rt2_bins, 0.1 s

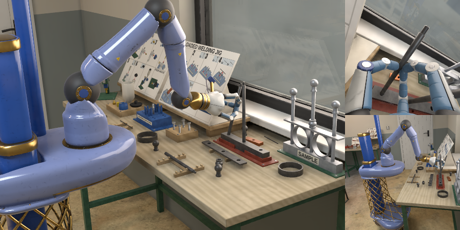R 648 4 141, 95 3 -31, 2 -100 -3, 5, tips 0 -17 132, 6 5 133, -5 5 132. Base. Camera -398 -1481 710, 44 84 -31, 88 -47 -5

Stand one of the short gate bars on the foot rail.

0 130 127 128 128 128 128 251 128 128 128 128 128 128 128 128 128 128 128 128
